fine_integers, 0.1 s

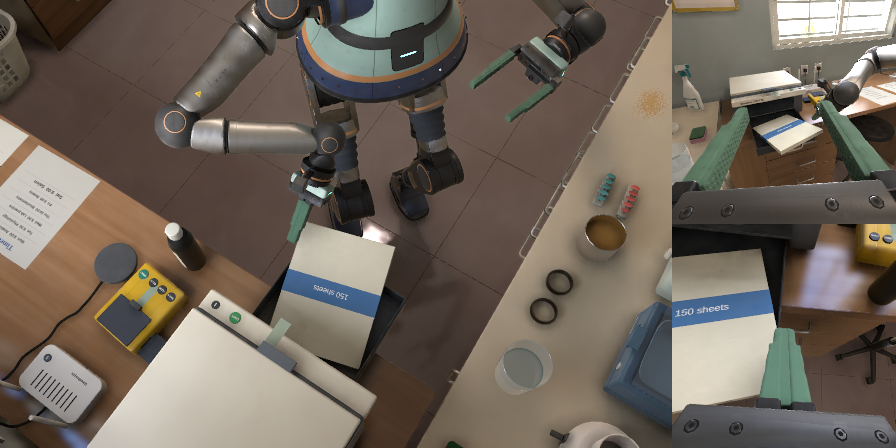R 379 -349 104, 41 -54 -74, -80 -60 -1, 0. L 370 64 360, 31 -95 -7, -95 -31 4, 80. Camera 907 -386 1281, -40 10 -91, 34 94 -5
37921,-34852,10404,23851,-11915,9293,0,37024,6445,36049,15078,-10533,13671,8000

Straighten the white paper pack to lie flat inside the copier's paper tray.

36966,-34968,10310,23738,-12066,9083,41,37034,6443,36043,15086,-10533,13672,8000
